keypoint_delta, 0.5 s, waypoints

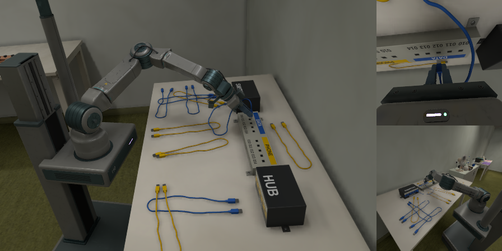R 202 723 1199, 67 74 1, -1 0 100, 13. Base. Camera 816, -4 54 84, 100 8 0

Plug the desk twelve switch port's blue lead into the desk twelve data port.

R500514502502499512502499486 B500500500
